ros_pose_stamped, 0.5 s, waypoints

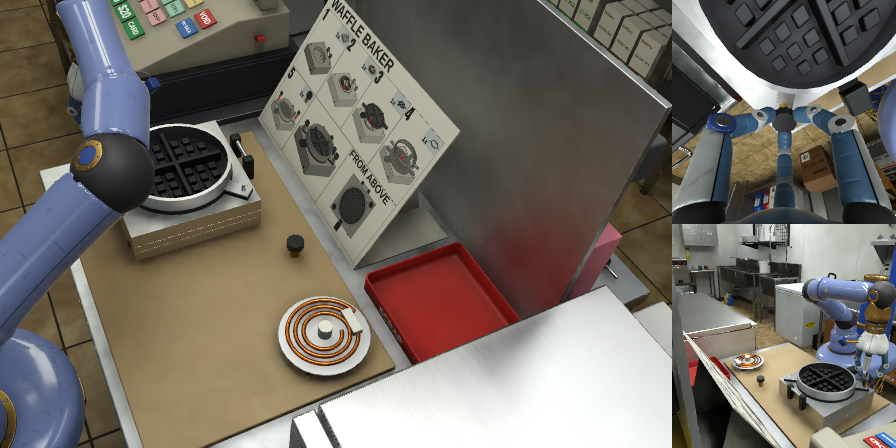R 393 369 128, -1 0 -100, -92 -39 1, 22, tips 0 -19 145, 16 11 145, -16 10 145. Base. Camera 256 -578 938, 37 56 -74, 88 -46 8
pose: {position: {x: 0.3931, y: 0.3689, z: 0.1277}, orientation: {x: 0.833, y: -0.553, z: -0.003, w: 0.002}}
gripper: {position: 0.0220}
thumb: {thumb_x: 0.0000, thumb_y: -0.0188, thumb_z: 0.1449}
index: {index_x: 0.0164, index_y: 0.0106, index_z: 0.1454}
middle: {middle_x: -0.0158, middle_y: 0.0101, middle_z: 0.1454}
base: {forward: 0.0000, left: 0.0000, turn_left: 0.000}

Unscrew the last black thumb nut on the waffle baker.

pose: {position: {x: 0.3938, y: 0.3682, z: 0.1295}, orientation: {x: 0.756, y: -0.655, z: -0.001, w: -0.003}}
gripper: {position: 0.0257}
thumb: {thumb_x: 0.0000, thumb_y: -0.0212, thumb_z: 0.1446}
index: {index_x: 0.0187, index_y: 0.0119, index_z: 0.1454}
middle: {middle_x: -0.0169, middle_y: 0.0104, middle_z: 0.1457}
base: {forward: 0.0001, left: -0.0002, turn_left: 0.000}
